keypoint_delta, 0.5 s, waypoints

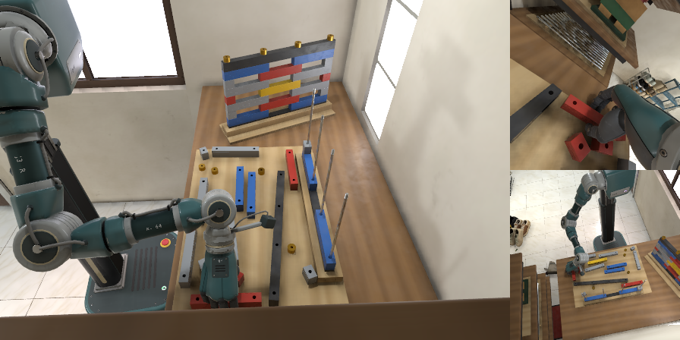R -68 710 318, 0 100 0, 2 0 -100, 26, tips 15 26 124, 24 66 125, 7 68 125, -10 40 66, -21 39 60. Base. Camera 743, -1 70 72, 100 2 0

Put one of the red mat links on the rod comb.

R500503500501501479500501521t500506499i500494500m500495500r500500500l499500499 B500500500
